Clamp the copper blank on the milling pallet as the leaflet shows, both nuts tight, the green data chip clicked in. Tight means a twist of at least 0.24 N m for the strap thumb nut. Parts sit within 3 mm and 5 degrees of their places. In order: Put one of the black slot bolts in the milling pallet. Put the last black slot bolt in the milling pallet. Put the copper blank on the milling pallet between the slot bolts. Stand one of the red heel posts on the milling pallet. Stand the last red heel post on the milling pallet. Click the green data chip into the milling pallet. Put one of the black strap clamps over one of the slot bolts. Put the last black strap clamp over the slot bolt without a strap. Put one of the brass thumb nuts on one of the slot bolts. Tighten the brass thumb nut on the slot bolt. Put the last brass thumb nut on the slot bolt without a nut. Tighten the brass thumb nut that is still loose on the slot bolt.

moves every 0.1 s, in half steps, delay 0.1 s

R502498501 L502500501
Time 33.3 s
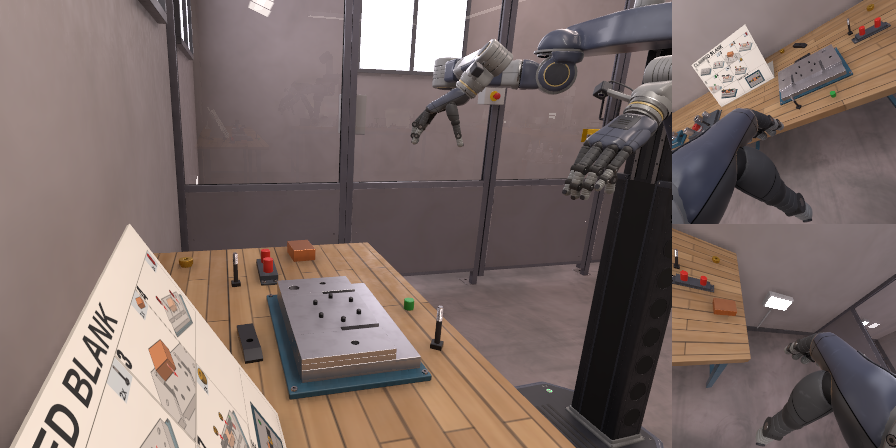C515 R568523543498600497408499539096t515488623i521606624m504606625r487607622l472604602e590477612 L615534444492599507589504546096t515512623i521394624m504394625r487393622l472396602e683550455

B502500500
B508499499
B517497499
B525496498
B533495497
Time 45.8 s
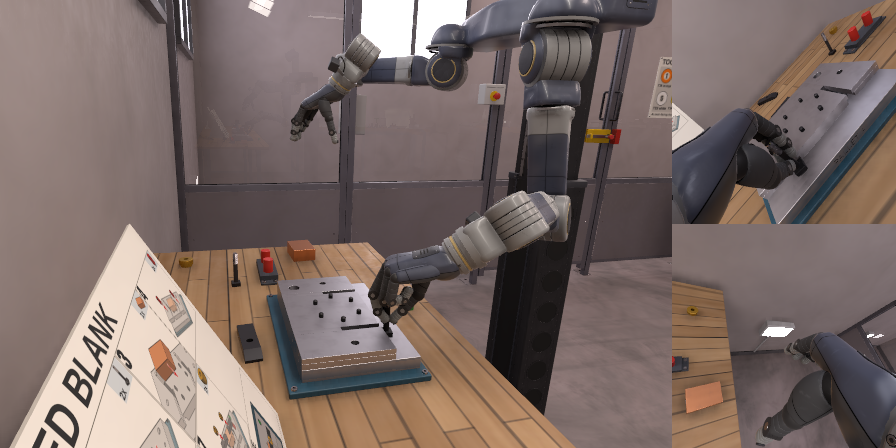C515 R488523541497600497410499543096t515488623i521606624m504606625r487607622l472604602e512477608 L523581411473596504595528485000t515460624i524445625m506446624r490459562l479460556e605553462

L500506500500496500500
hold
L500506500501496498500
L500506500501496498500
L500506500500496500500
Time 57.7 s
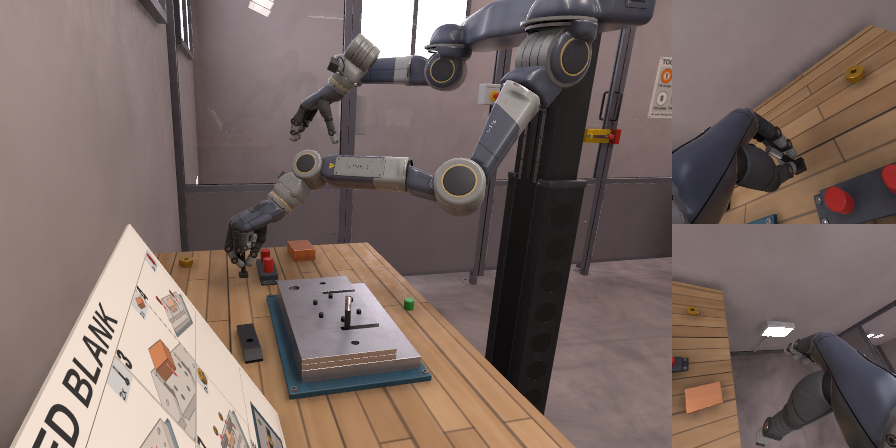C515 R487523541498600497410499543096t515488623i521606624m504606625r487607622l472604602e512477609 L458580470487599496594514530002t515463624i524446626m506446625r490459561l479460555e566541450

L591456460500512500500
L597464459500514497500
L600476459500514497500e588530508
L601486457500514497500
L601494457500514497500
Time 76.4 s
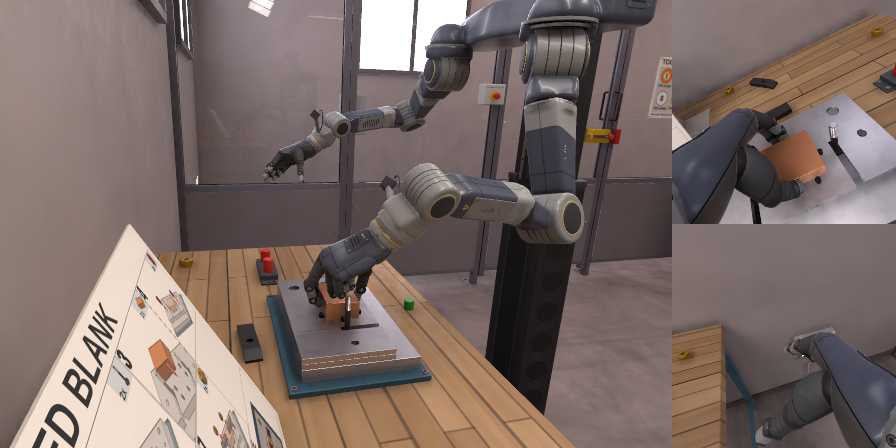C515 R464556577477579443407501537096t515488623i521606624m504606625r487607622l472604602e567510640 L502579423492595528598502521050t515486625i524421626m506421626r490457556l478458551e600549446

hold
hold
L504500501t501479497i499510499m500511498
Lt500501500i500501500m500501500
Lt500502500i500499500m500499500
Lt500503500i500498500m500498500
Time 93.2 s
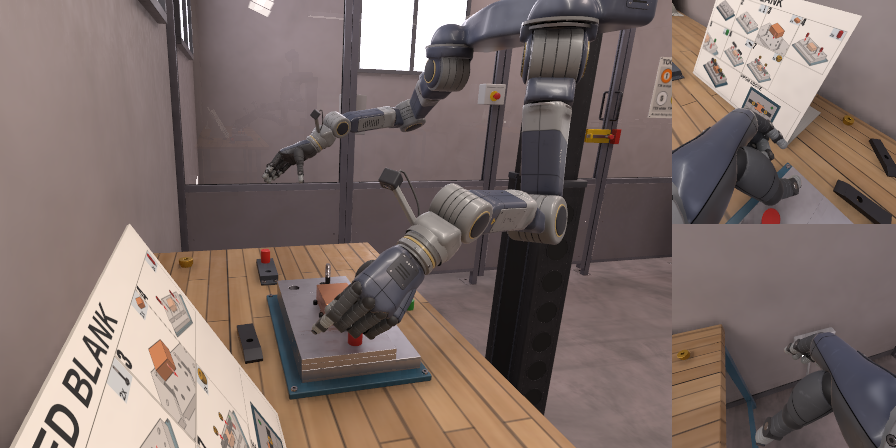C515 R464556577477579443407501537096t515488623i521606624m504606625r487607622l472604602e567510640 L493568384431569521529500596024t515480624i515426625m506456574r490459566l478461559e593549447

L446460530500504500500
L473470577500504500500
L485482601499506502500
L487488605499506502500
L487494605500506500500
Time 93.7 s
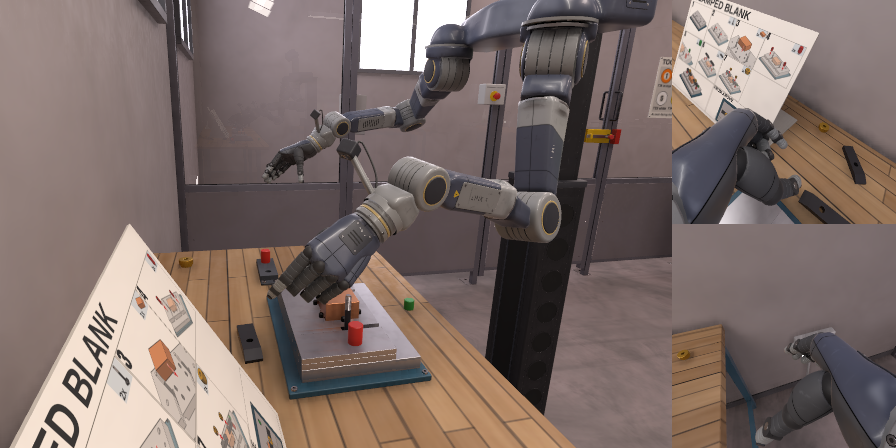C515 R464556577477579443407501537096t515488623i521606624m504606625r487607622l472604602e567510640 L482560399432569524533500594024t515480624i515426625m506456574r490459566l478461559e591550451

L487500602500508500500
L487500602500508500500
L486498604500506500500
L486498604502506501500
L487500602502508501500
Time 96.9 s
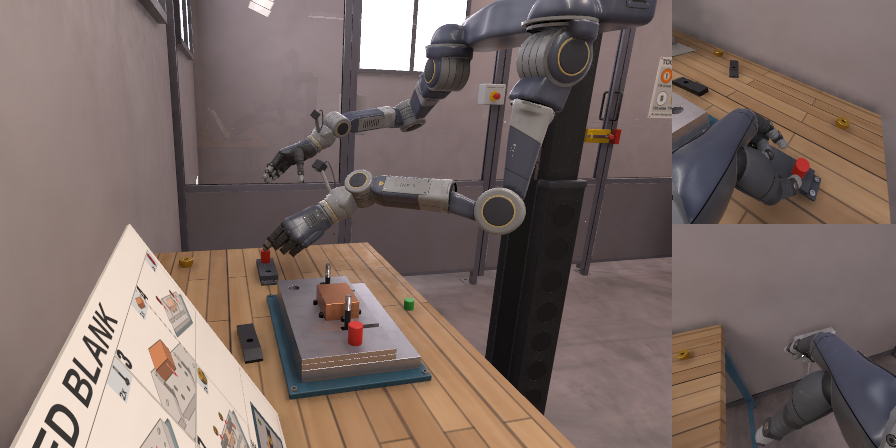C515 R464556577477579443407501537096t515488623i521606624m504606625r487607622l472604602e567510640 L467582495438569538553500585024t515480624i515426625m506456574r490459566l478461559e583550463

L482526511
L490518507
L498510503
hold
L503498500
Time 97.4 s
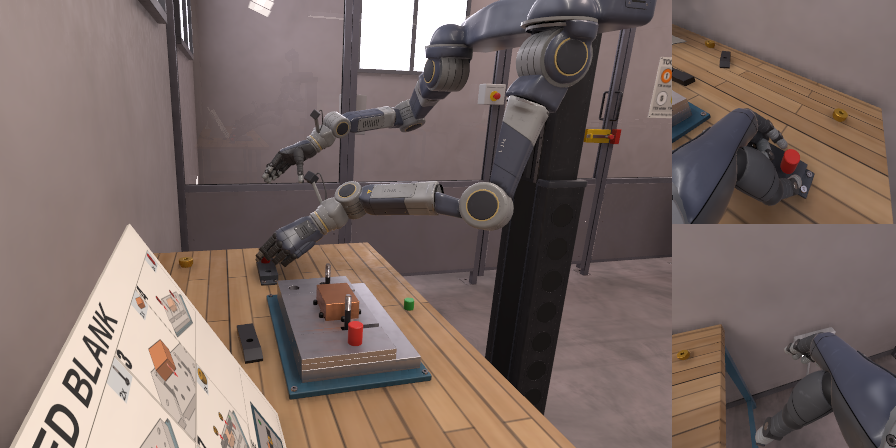C515 R464556577477579443407501537096t515488623i521606624m504606625r487607622l472604602e567510640 L463588498438569538553500585024t515480624i515426625m506456574r490459566l478461559e577548463

hold
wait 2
Lt500495500i499505500
hold
Li500505500
Lt500497500i500506500
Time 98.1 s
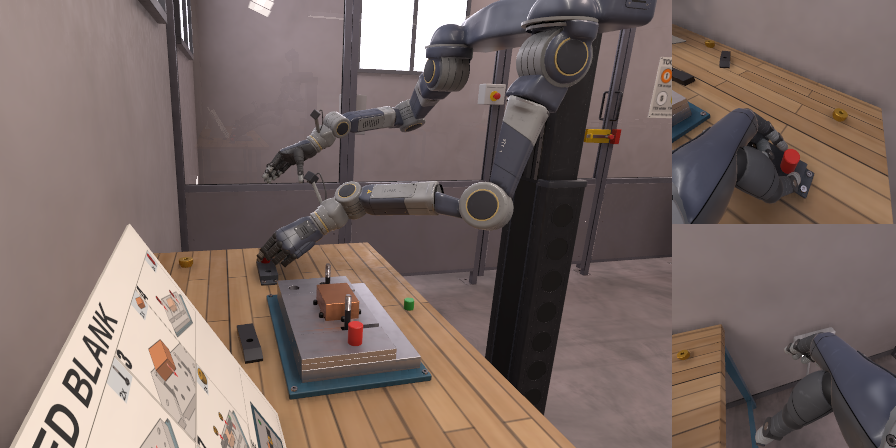C515 R464556577477579443407501537096t515488623i521606624m504606625r487607622l472604602e567510640 L463588499439569538553500585018t515476624i515430625m506457574r490459566l478461559e577548463

Lt500497500
Lt500497500i500505500
Lt500497500i501506500
Lt500496500i501506500
Lt500496500i501506500
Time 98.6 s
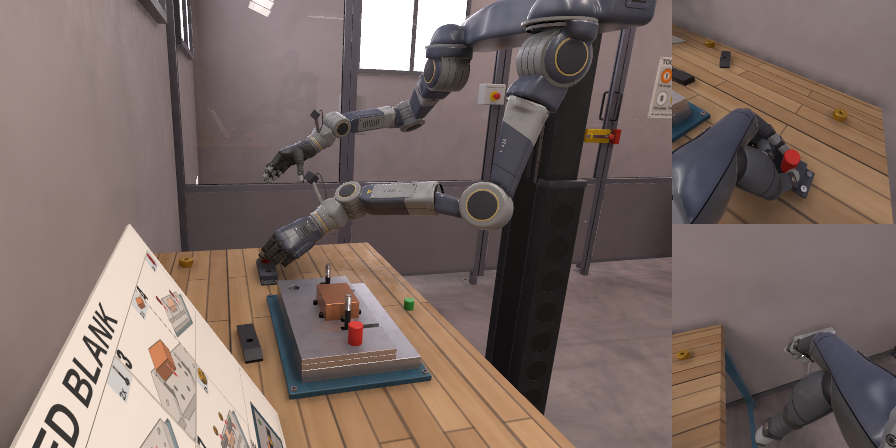C515 R464556577477579443407501537096t515488623i521606624m504606625r487607622l472604602e567510640 L463588499439569538553500585011t515472624i515437626m506457574r490459566l478461559e577548463

Lt500501500i500502499
Lt500493498i501510497m500500499r500500499l501500499
Lt501485495i502517493m500500497r500500497l501500497
Lt502478493i504521492
Lm500500497r500500497l501500497
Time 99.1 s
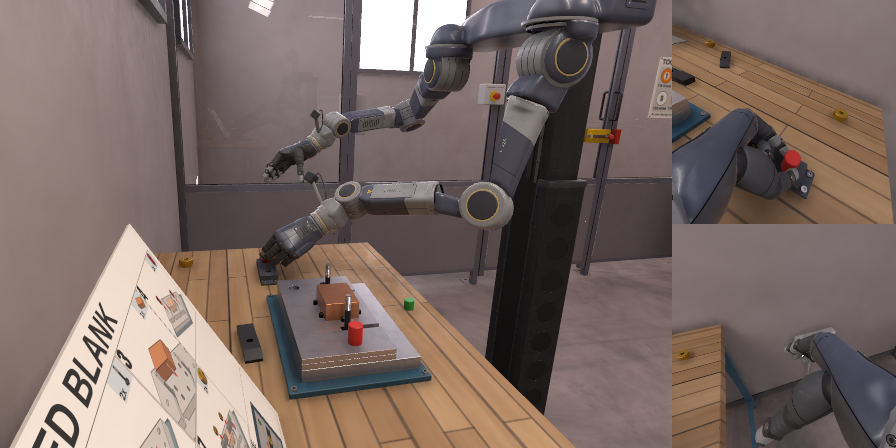C515 R464556577477579443407501537096t515488623i521606624m504606625r487607622l472604602e567510640 L463588498439569538553500585008t515471624i516440625m506456572r490459563l479461557e577548463

Li503521492m500500497r500500497l500500498
Lm500500497l500500498
Lt504480493m500500497r500500497l500500498
hold
Lm500500497r500499497l500499498
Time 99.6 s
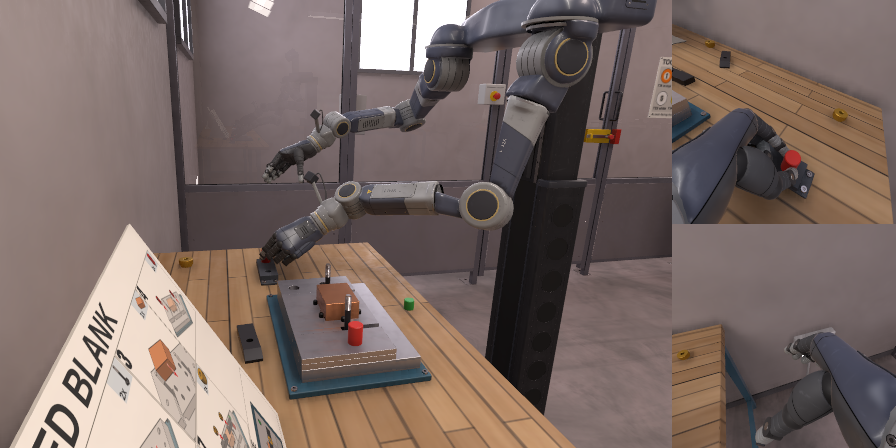C515 R464556577477579443407501537096t515488623i521606624m504606625r487607622l472604602e567510640 L463588498439569538553500585007t515470624i515440626m506456568r490460560l479461554e577548463

hold
hold
L502498501m500500497r500499498l500499498
hold
hold
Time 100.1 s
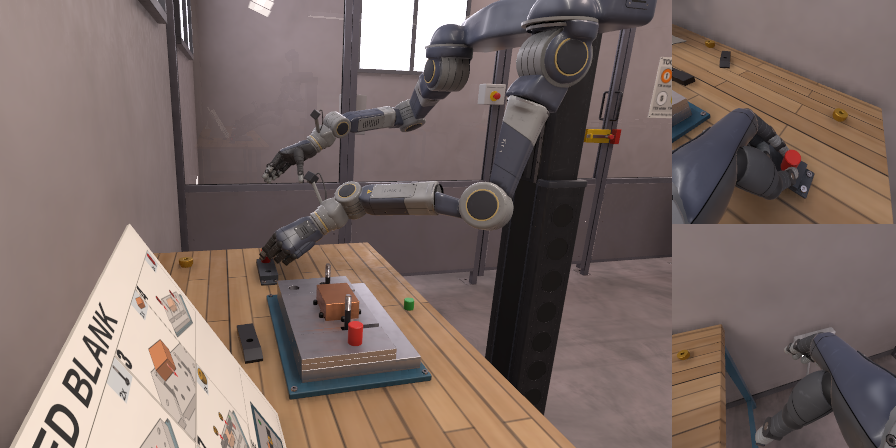C515 R464556577477579443407501537096t515488623i521606624m504606625r487607622l472604602e567510640 L463588499438569538553500585007t515470624i515440626m507456564r490458557l478459552e577548463

L503482500
L504464498500498500500
L515458483500488500500t503481494m500499500r499499500l500499500
L526462467500478500500
L535464459500470500500
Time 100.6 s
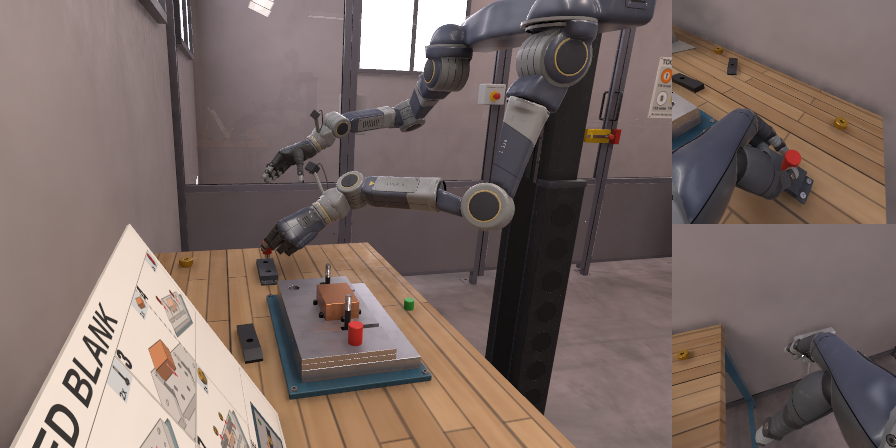C515 R464556577477579443407501537096t515488623i521606624m504606625r487607622l472604602e567510640 L465582496437569534547500588007t515470624i515440626m507456563r490458556l478458551e578549463

L540464452500466500500
L541464451500464500500
L541468448500464500500
L542474446499464502500
L543480445499464502500
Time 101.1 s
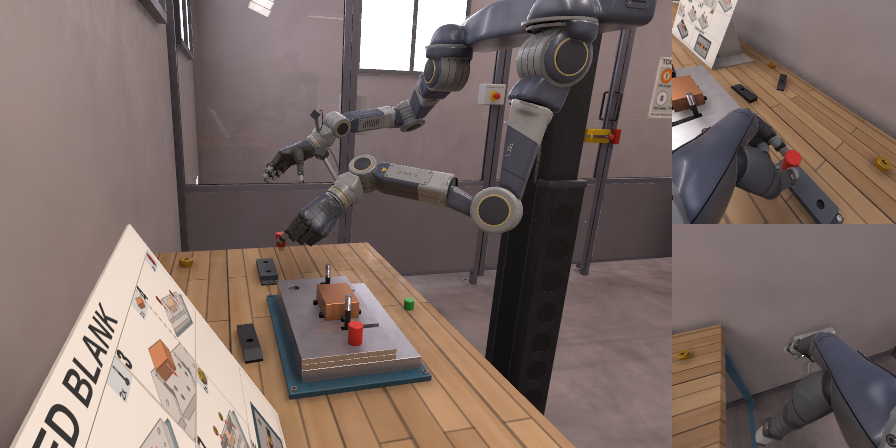C515 R464556577477579443407501537096t515488623i521606624m504606625r487607622l472604602e567510640 L475573483429569513517500598008t515470624i515440626m507455563r489457556l478458551e583550465

L545486446500462500500
L544490443500462500500
L544496443500464500500
L544500443500464500500
L545504442499462502500
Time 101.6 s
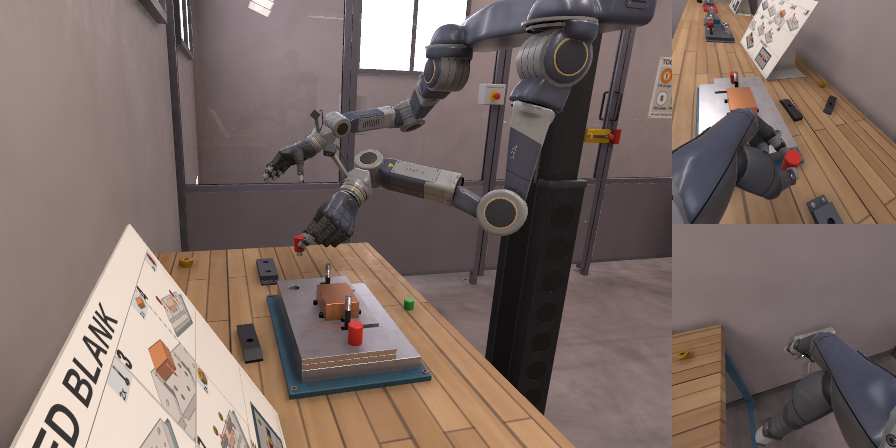C515 R464556577477579443407501537096t515488623i521606624m504606625r487607622l472604602e567510640 L486570467429569488483500599008t515470624i515440626m507455563r489457556l478458551e586551466

L543508445499464502500
L538512451500468500500
L534514458500472500500
L522520469500480500500
L513522482500490500500
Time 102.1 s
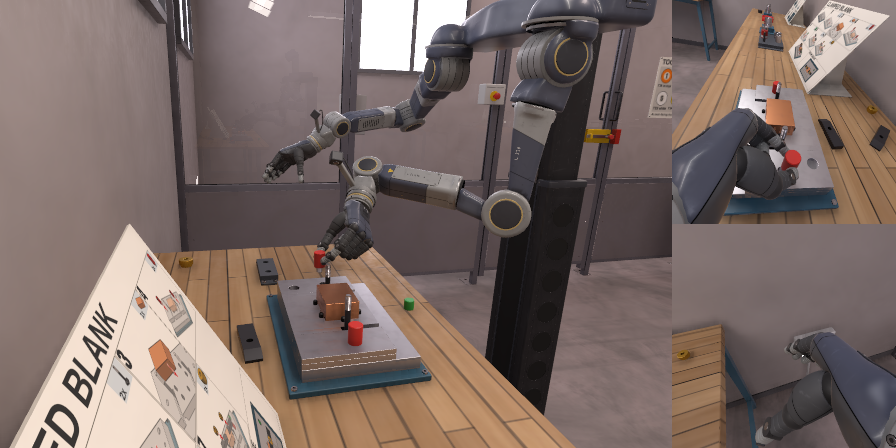C515 R464556577477579443407501537096t515488623i521606624m504606625r487607622l472604602e567510640 L497574453435569467454500589008t515470624i515440626m507455563r489457556l478458551e588552466

L508514493500496500500
hold
hold
hold
L503502500
L502506501
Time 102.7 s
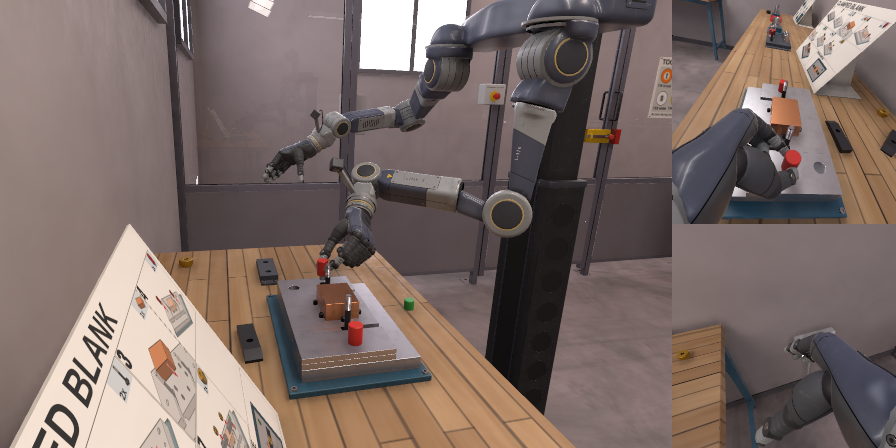C515 R464556577477579443407501537096t515488623i521606624m504606625r487607622l472604602e567510640 L497576452436569466452500588008t515470624i515440626m507455563r489457556l478458551e588552466

L502510501
L503508500500500500500
L504506498t501480493
L501506498
L501504498
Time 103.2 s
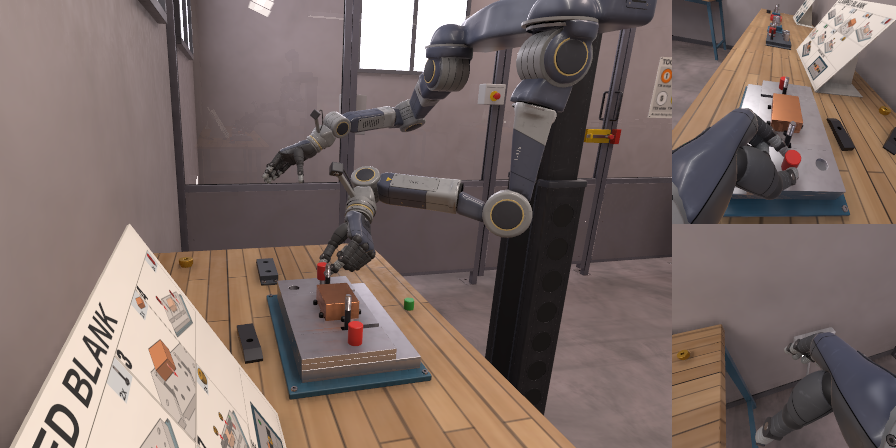C515 R464556577477579443407501537096t515488623i521606624m504606625r487607622l472604602e567510640 L497579452436569465452500588008t515470624i515440626m507455563r489457556l478458551e588552466

hold
hold
L504502498
L504506498
L503508500
L503506500
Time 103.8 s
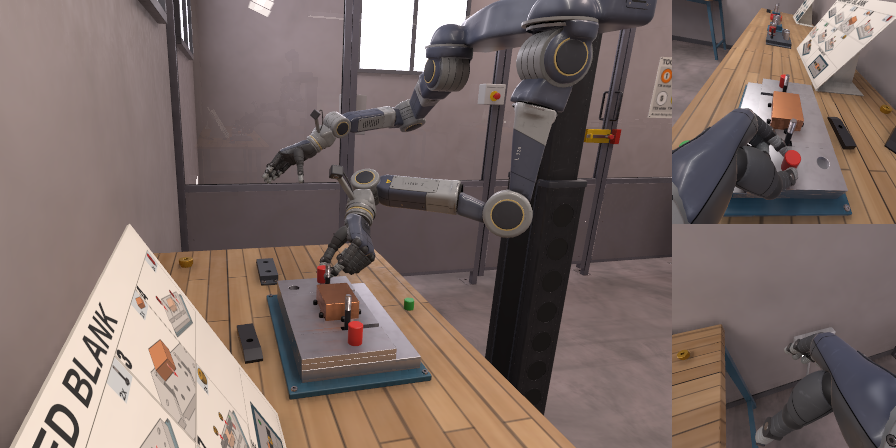C515 R464556577477579443407501537096t515488623i521606624m504606625r487607622l472604602e567510640 L497580452436569465452500588008t515470624i515440626m507455563r489457556l478458551e589552466

L501504498
hold
hold
Lt502485496i503516494
Lt501495499i501506499
Lt500501500i500499500
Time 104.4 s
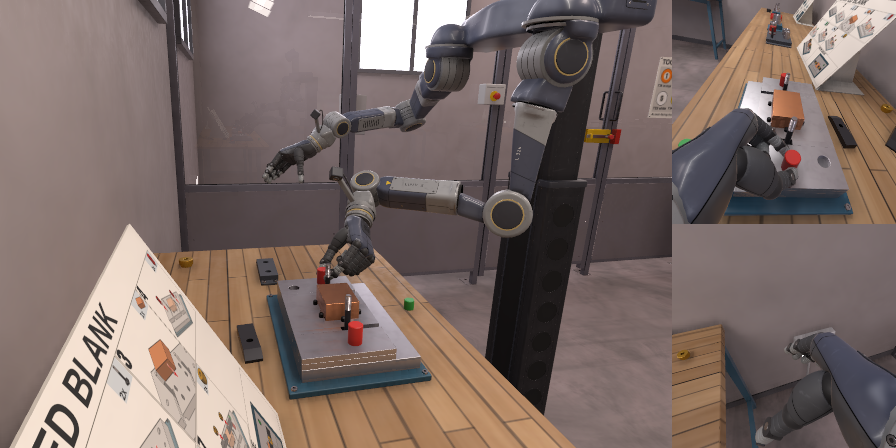C515 R464556577477579443407501537096t515488623i521606624m504606625r487607622l472604602e567510640 L497581452436569465452500588008t515470624i515440626m507455563r489457556l478458551e588552466

Lt499502500i499498500
Lt499503500i499497500
Lt500504500i500496500
Lt500510500i500488499m500502503r500501502l501502503
Lt500507500m500503505r500502506l501503504
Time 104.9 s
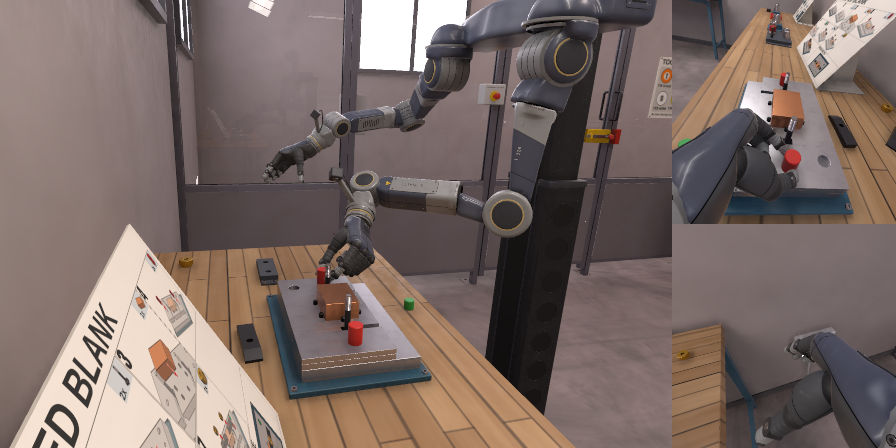C515 R464556577477579443407501537096t515488623i521606624m504606625r487607622l472604602e567510640 L497581452436569466452500588013t515474624i515436626m507455563r489457556l478458551e588552466

Lt500504500m500499507r500501504l500501504
Li500498500m500500506l500501502
L503496500m499499506r500500502l500500502
L503480500
L506464499501500498500l501500502
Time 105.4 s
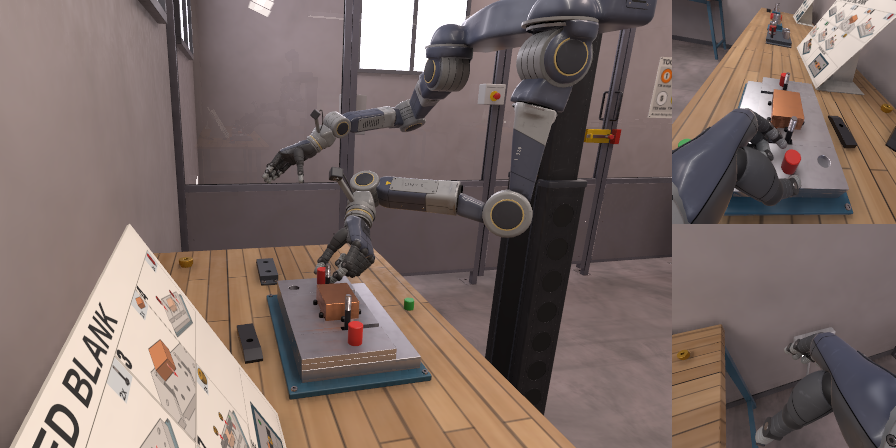C515 R464556577477579443407501537096t515488623i521606624m504606625r487607622l472604602e567510640 L497581452436569465452500588024t515480624i515426625m507457572r490459561l478460556e588552466

L515450496505504494500m500500501r500500502
L526444495507510488500l501500502
L531450495508510486500r500500502
L525462496505508489500r500500502l500500502
L515480496502506494500
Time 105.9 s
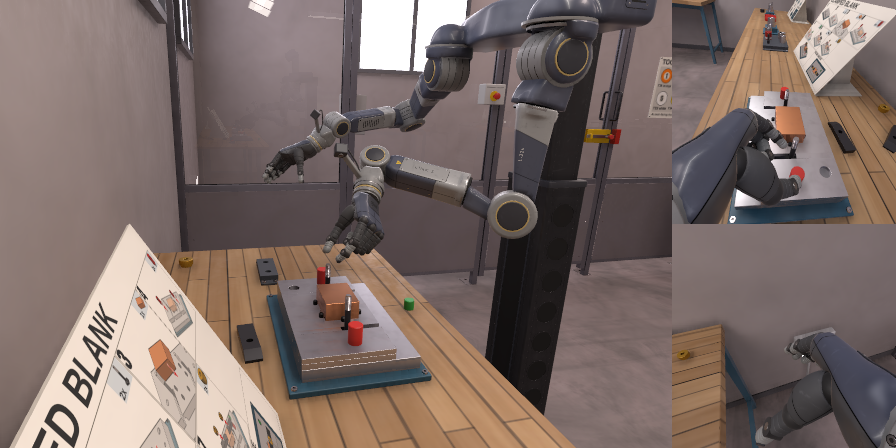C515 R464556577477579443407501537096t515488623i521606624m504606625r487607622l472604602e567510640 L502568452440575472457500590024t515480624i515426625m506457574r490459564l479460558e591552466

Lr500501501
hold
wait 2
Lt500503501i499496501
Lt500513502i499485502
Lt501524501i500476500
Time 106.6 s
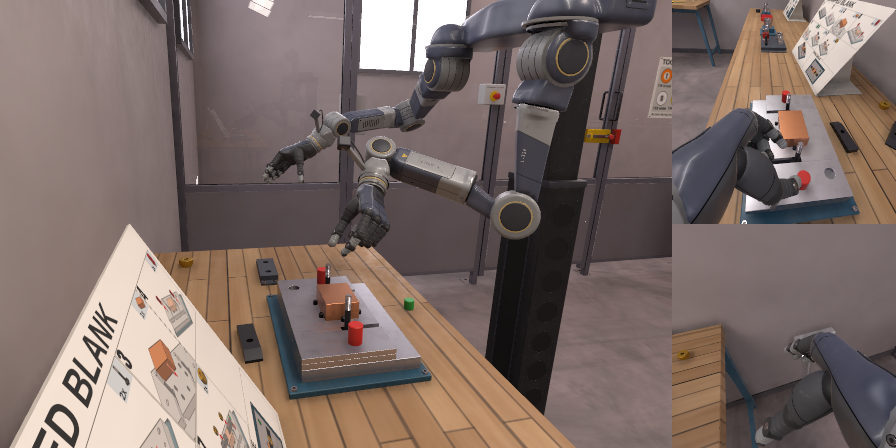C515 R464556577477579443407501537096t515488623i521606624m504606625r487607622l472604602e567510640 L504566452442577474460500592028t515482625i515423626m506457574r490460566l478461560e592552466

Lt501526498i501476497
Lt501519497i501484497
hold
Lt500504499
hold
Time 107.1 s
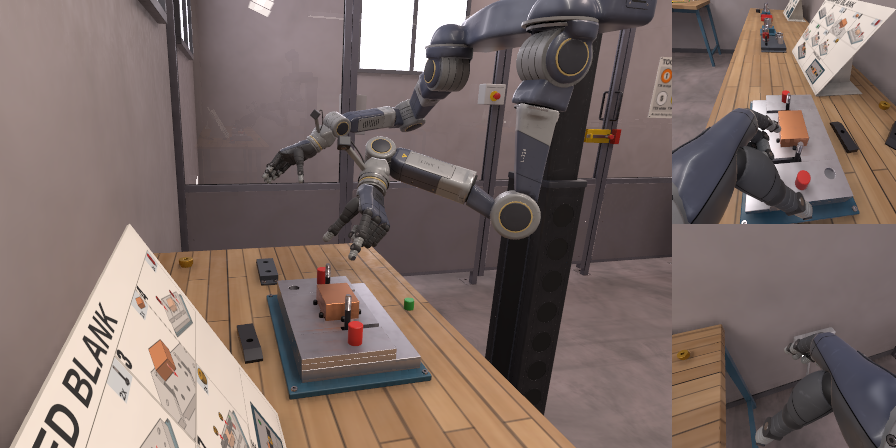C515 R464556577477579443407501537096t515488623i521606624m504606625r487607622l472604602e567510640 L504566452442577474460500592071t516512623i515395624m506457574r490460566l478461560e592552466

L504498498501500498500t500497501i500509502
L514496498502502494500t500489501i500516500
L525492496504506491500t500489501i500515497
L539490494506512485500t500489500i500512491
L551490495508514479500t500491496i501512483
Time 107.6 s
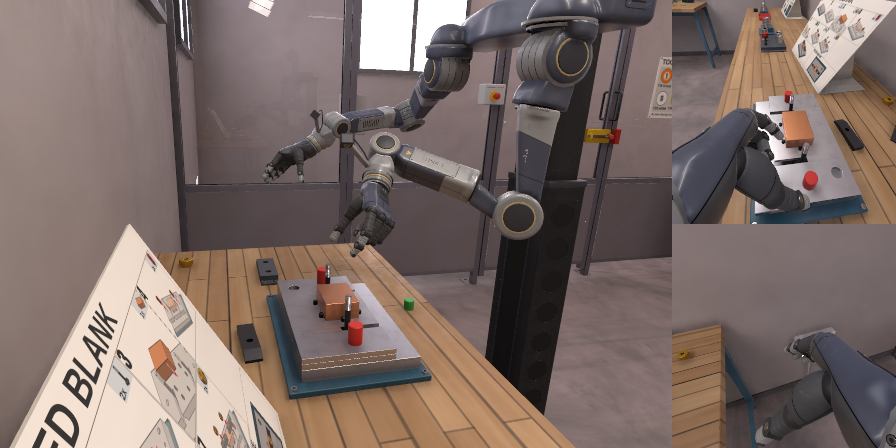C515 R464556577477579443407501537096t515488623i521606624m504606625r487607622l472604602e567510640 L507565452445581478463500593052t516501624i515412623m506457574r490460566l478461560e593553466

L556492494509516474500t500489490i501511486
L559494494507518473500t500488483i501510492
L559506494507518473500t500490486i500503499
L554518495507518473500t500491493i500501500
L548528496506518472500t499498501i500504499m500500499l501500499
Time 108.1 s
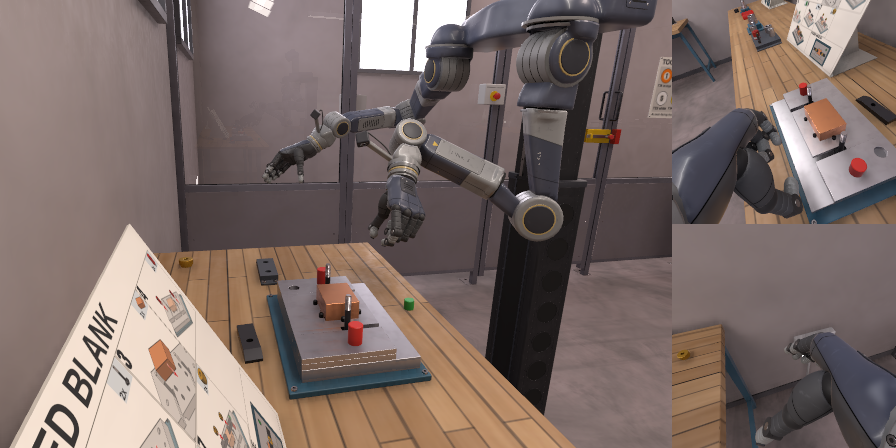C515 R464556577477579443407501537096t515488623i521606624m504606625r487607622l472604602e567510640 L524566451466594493480500598027t516483608i516426608m506457574r490460566l478461560e605553469

L544536495504518471500t500499499i500502500m500500501l501500500
L541544495504518471500t500499498
L538548496503518472500t501499497m500500501
L535546496502518474500t500499499
L530540497499516477500t501496499i501505498m500500498r500500499l500500499
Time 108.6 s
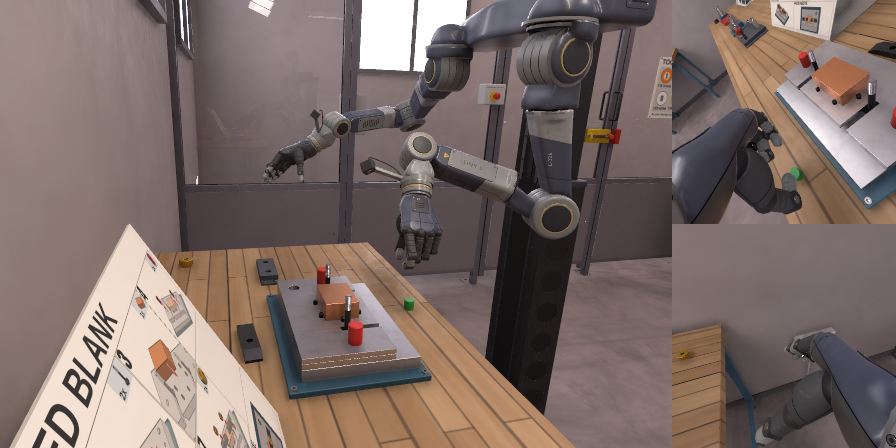C515 R464556577477579443407501537096t515488623i521606624m504606625r487607622l472604602e567510640 L535577450490599500496500600024t516481606i517428608m506457575r490460566l479461560e612553471

L521538498499510484500t500498500i500499500m500500499r500499500l500501500
L511534498500504493500t500498500i500502499
L506520499500502497500i499497501m500500501r500500501l500500501
L504506498
hold
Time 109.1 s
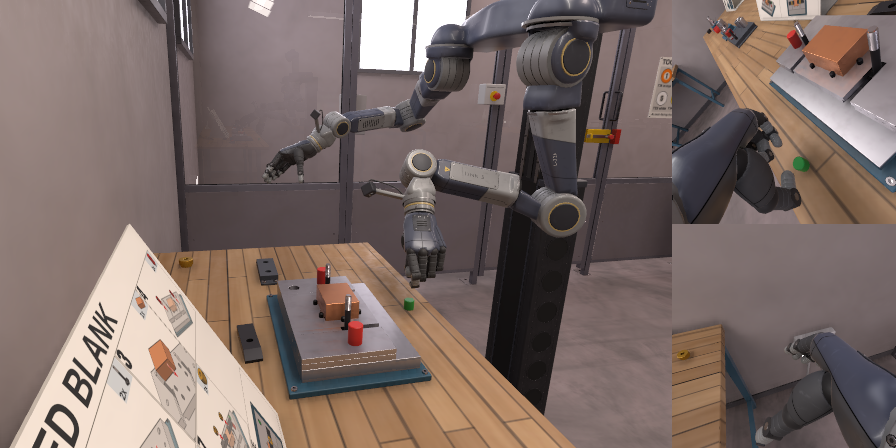C515 R464556577477579443407501537096t515488623i521606624m504606625r487607622l472604602e566510640 L539585450500600500503500600021t516478606i517428608m506457574r490460566l479461560e617552473

hold
L501514498
L502532497
L502540497
L502540497
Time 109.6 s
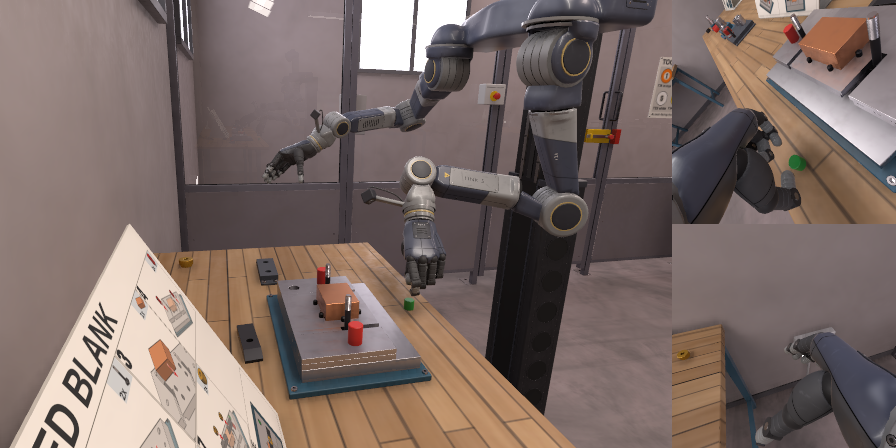C515 R464556577477579443407501537096t515488623i521606624m504606625r487607622l472604602e567510640 L539590450500600500503500600021t516478606i517428608m506457574r490460566l479461560e618552473

L503534500
L503524500
L503512500
hold
hold
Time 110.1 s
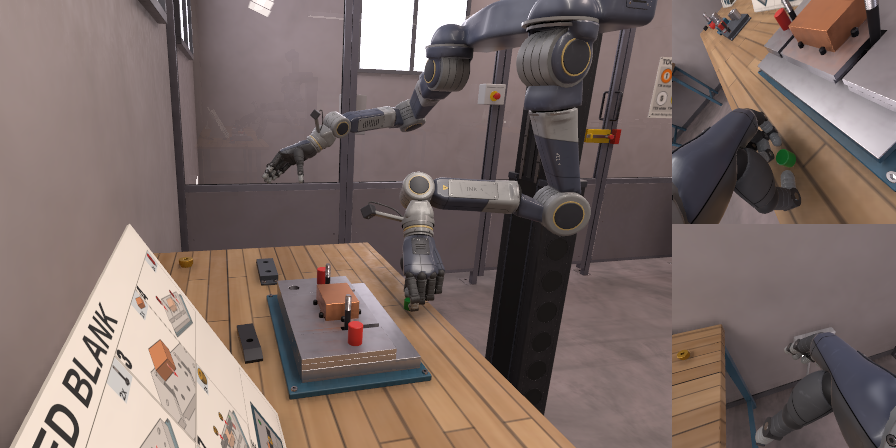C515 R464556577477579443407501537096t515488623i521606624m504606625r487607622l472604602e566510640 L539596450500600500503500600021t516478606i517428608m506457574r490460566l479461560e619551474

hold
Lt501495500i501505500
hold
Li501505500
Li500505500
Li500505500
L501500498t500499500i500505500
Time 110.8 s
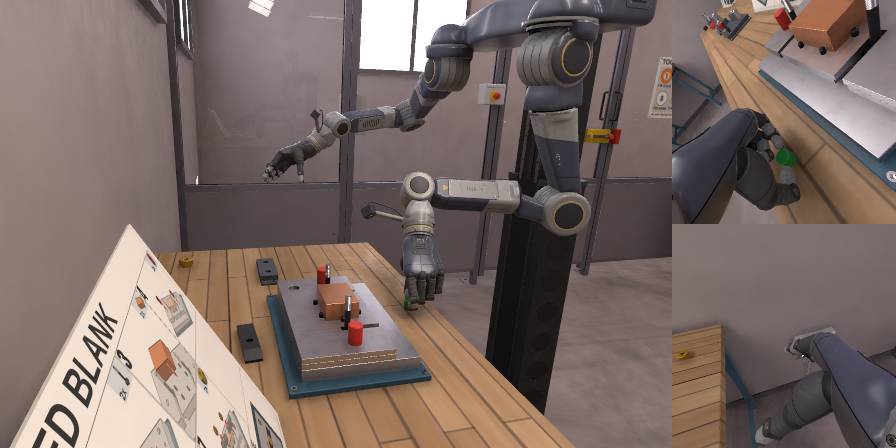C515 R464556577477579443407501537096t515488623i521606624m504606625r487607622l472604602e566510640 L539596450500600500503500600012t517473606i517435608m506457574r490460566l479461560e619551474

Lt501497500i501505500
Lt501496500i501505500
Lt500496500i500505500
Lt500499499i500502498m500500499r500500499l500500499
Lm500500497r500500497l500500497
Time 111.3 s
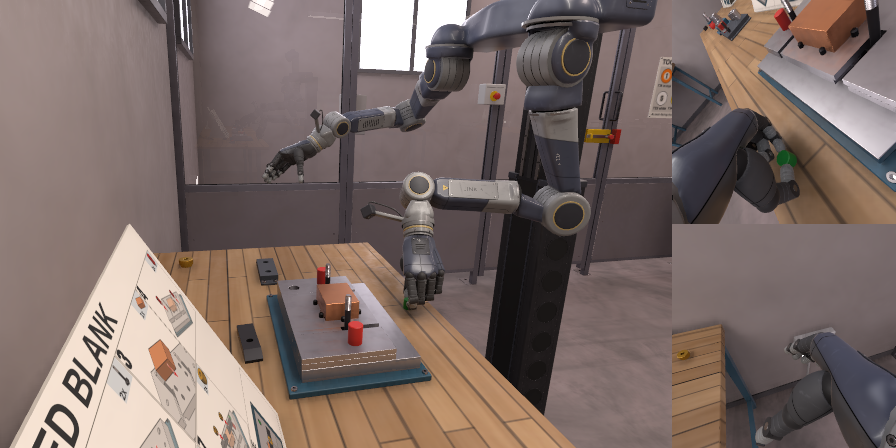C515 R464556577477579443407501537096t515488623i521606624m504606625r487607622l472604602e566510640 L539596450500600500503500600008t518471607i518439609m506457574r490460566l479461560e619551474

hold
Lm500500497r500500497l501500497
Lm500500497r500499497l501499498
hold
L501500498
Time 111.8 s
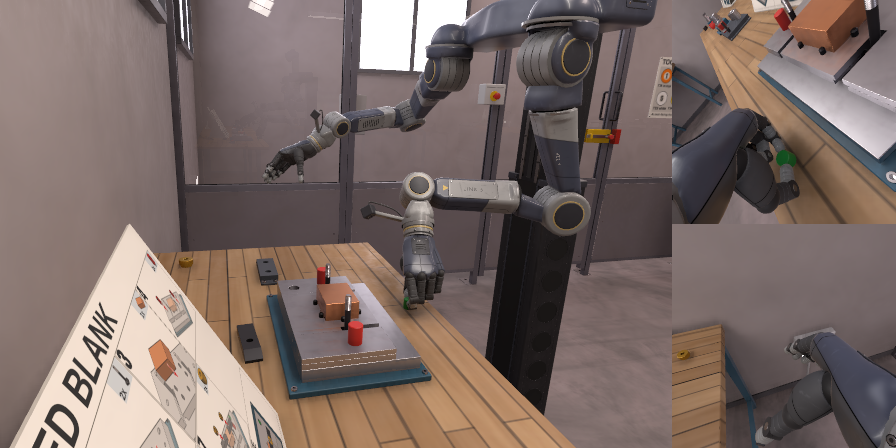C515 R464556577477579443407501537096t515488623i521606624m504606625r487607622l472604602e566510640 L539596450500600500503500600008t518471606i518439607m506457570r490459562l479460556e619551474

L501502498
L501504498
hold
hold
L498482499t500498499i501503499
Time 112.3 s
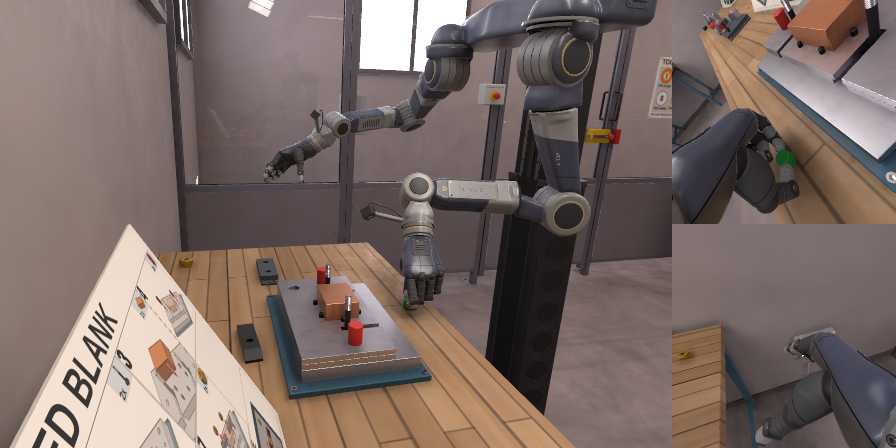C515 R464556577477579443407501537096t515488623i521606624m504606625r487607622l472604602e566510640 L539597450500600500503500600008t518470606i518439607m506457569r490459561l479460556e619551474

L491462498500502500500t501492497i502509496m500500499l500500499
L478442496500508500500t501485493i503515492m500499498r500499498l500500498
L464430496500514500500t501483492i503517490m500500497r500500497
L454420496500518500500t502482491i504519489m500500497r500499497l500499498
L448416494501520498500m500500497r500499497l500499498
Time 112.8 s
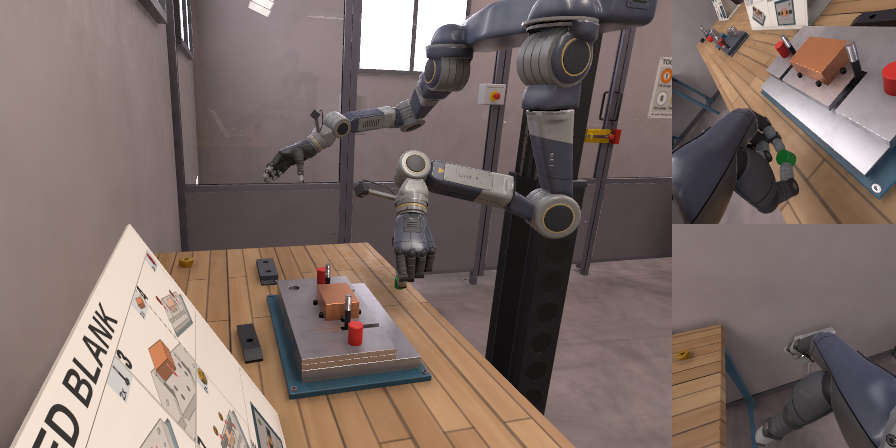C515 R464556577477579443407501537096t515488623i521606624m504606625r487607622l472604602e566510640 L531581449500600499512501599006t518469606i518439608m506456566r490459559l478459553e610553471

L439420492501520498500i504520488l500499498
L430428491502520501500t501482490m500499498r500499498e412496465
L418446490502520501500
L409468488500520500500
L405492490500522500500
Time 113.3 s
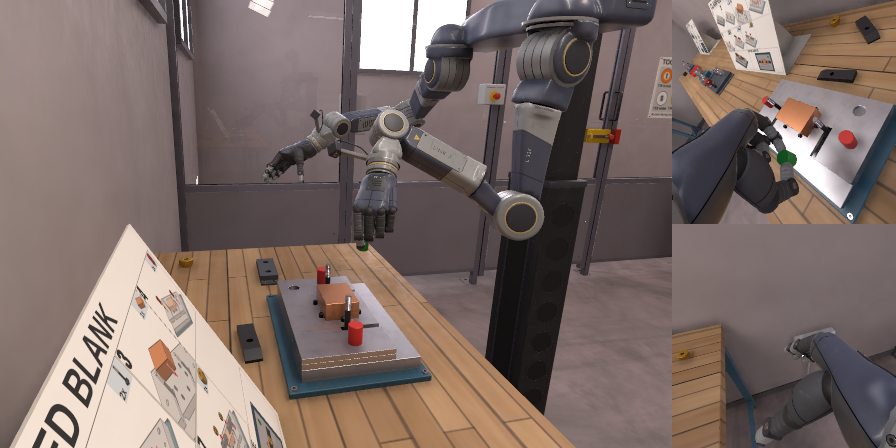C515 R464556577477579443407501537096t515488623i521606624m504606625r487607622l472604602e567510640 L510564447501600500531500595007t518469607i519439609m506455563r490457556l478458551e586551462

L405512490500520503500
L413536490500520503500
L423556490500520503500
L439564492500518503500
L454562496500514503500
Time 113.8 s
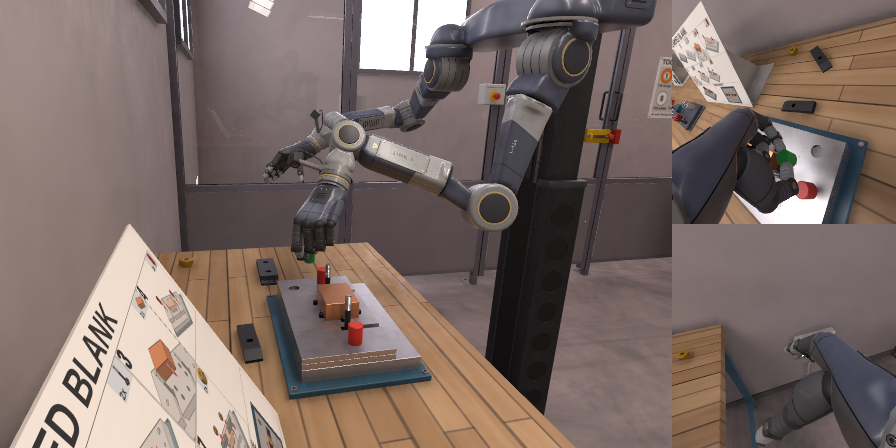C515 R464556577477579443407501537096t515488623i521606624m504606625r487607622l472604602e567510640 L487574445501600500548500588007t518469607i519439609m506455563r490457556l478458551e575547459

L472550497500510503500
L488538499
L498522499
L503508500
hold
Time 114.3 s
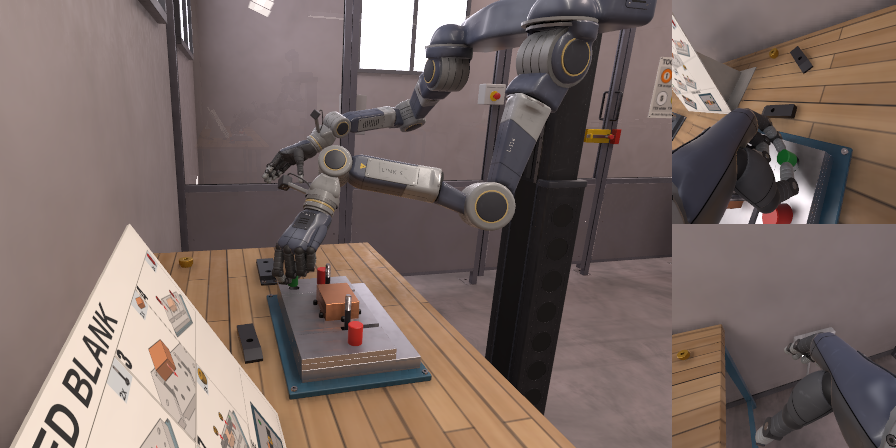C515 R464556577477579443407501537096t515488623i521606624m504606625r487607622l472604602e567510640 L482583444500600500552500585007t518469607i519439609m506455563r490457556l478458551e574547459

hold
L503504500
L504506501
L504508501
L503506500
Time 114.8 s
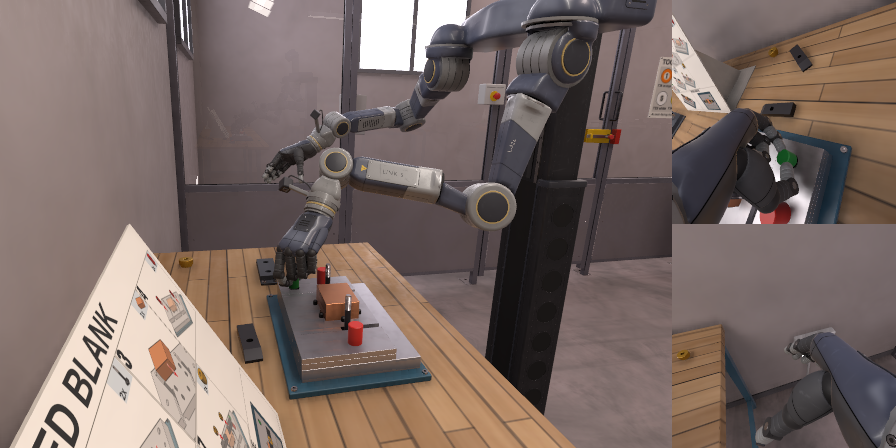C515 R464556577477579443407501537096t515488623i521606624m504606625r487607622l472604602e567510640 L483584445500600500552500585007t518469607i519439609m506455563r490457556l478458551e575547459

L503506500
L501508498
hold
hold
hold
L503506500
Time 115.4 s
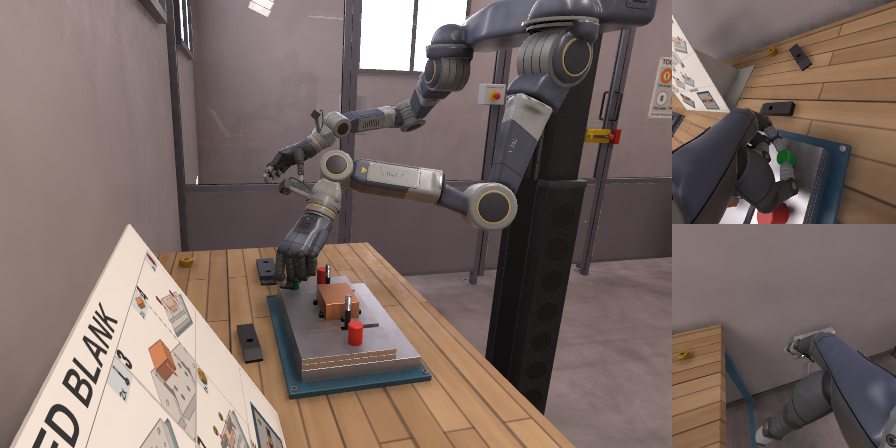C515 R464556577477579443407501537096t515488623i521606624m504606625r487607622l472604602e567510640 L483585445500600500552500585007t518469607i519439609m506455563r490457556l478458551e575547459

L503510500
L501512498
L501514498
L501516498
L503520500
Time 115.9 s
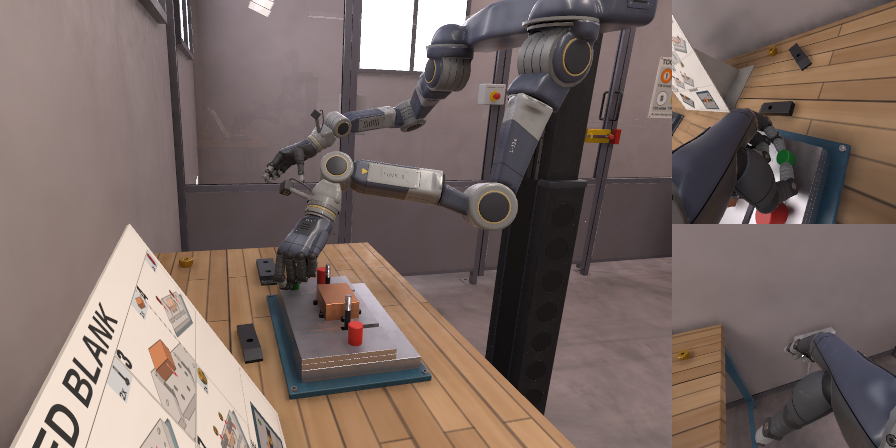C515 R465556577477579443407500537096t515488623i521606624m504606625r487607622l472604602e567510640 L483585445499600500552501585007t517469606i519439609m506455563r490457556l478458551e575547459

L501520498
L501518498
hold
hold
L501514498
L501510498
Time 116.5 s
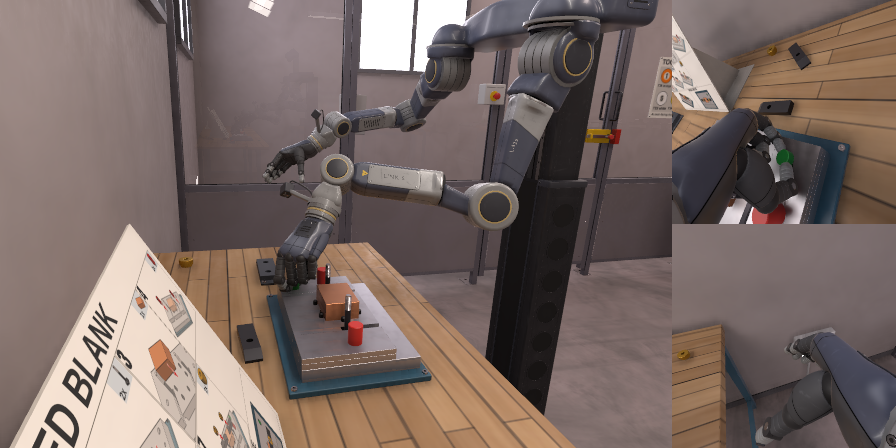C515 R465556577477579443407500537096t515488623i521606624m504606625r487607622l472604602e566510640 L483587445499600500552501585007t517469606i519439608m506455563r490457556l478458551e575547459

L501508498
L501504498
hold
hold
hold
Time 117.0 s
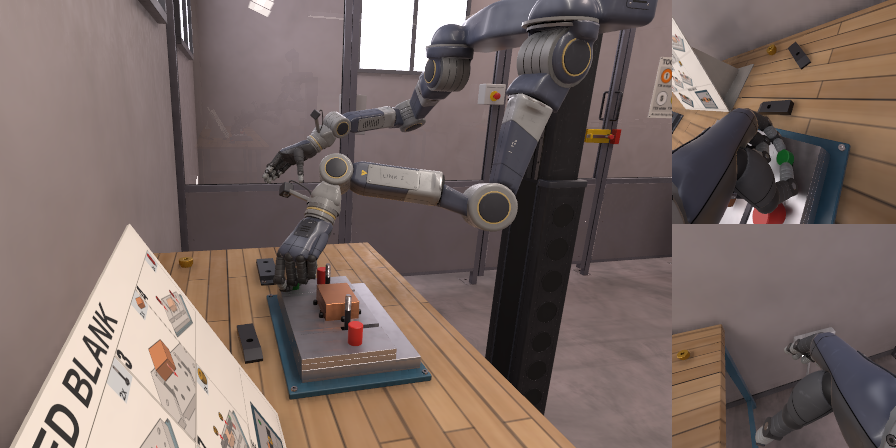C515 R464556577477579443407501537096t515488623i521606624m504606625r487607622l472604602e566510640 L483586445499600500552500585007t517469607i519439609m506455563r490457556l478458551e575547459

Lt501490495i501511494
L501502498t500500499i500501500
Lt500502500i500499500
Lt500503500i500497500
Lt500504500i500496500
L503500500t500508500i500490500m500501503r500501502l500501501
Lt500509500i499488499m500501506r500501504l500501504
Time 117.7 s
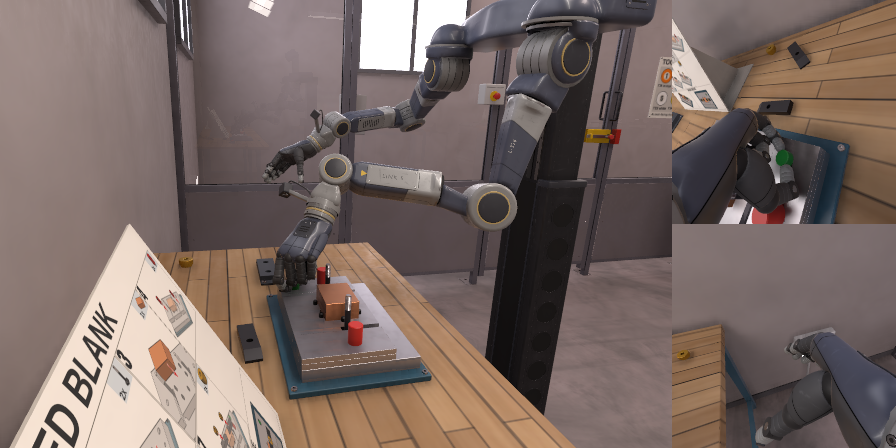C515 R464556577477579443407501537096t515488623i521606624m504606625r487607622l472604602e567510640 L483587445500600500552500585012t517473606i518436608m506455563r490457556l478459551e575547459

Lt500505500i498489499m500500506l500501503
L502498497t500501500i498493499m500500506r500501506l501501506
L502482497i499500500m500500505l501501504
L504460498503500502500i500503501r500501505l501501504
L508444493507500510500m500500502r500500502
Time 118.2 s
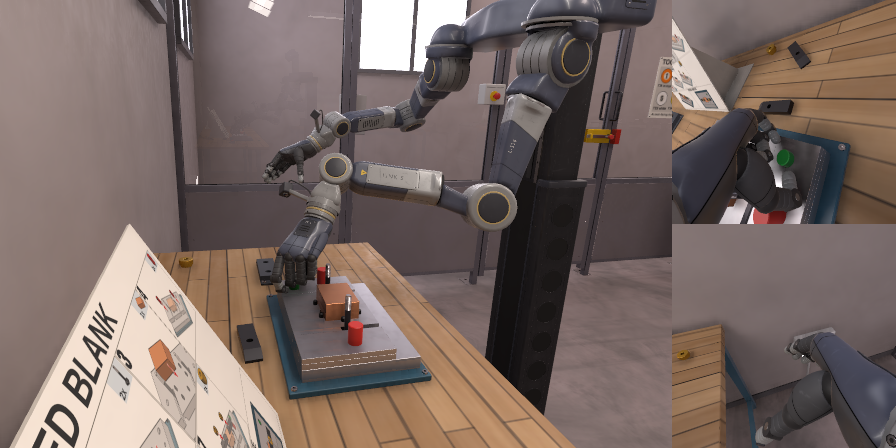C515 R464556577477579443407501537096t515488623i521606624m504606625r487607622l472604602e567510640 L483585445500600500552500585024t517479606i516424607m506456572r490459563l479460558e575547459

L511438488512500521500i500502500m500500501r500500502
L515434486517500527500
L517430483519500529500i500501500
L515434483517500527500
L513440485515500526500
